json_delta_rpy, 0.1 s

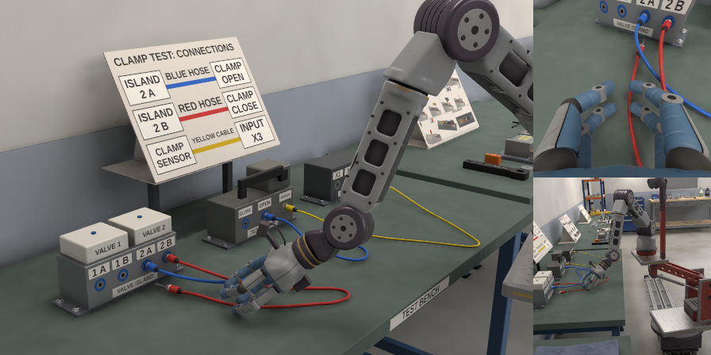R 790 470 29, 75 27 -60, 34 -94 0, 18, tips 18 -17 147, 18 17 147, -18 18 147, -18 -17 147. Base. Camera 185 1427 620, 47 -83 -31, -87 -49 1

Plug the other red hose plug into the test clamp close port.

{"arm": {"position": {"x": -5.8, "y": 11.9, "z": 0.0}, "rotation": {"roll": 0.0, "pitch": -0.3, "yaw": 2.0}}}
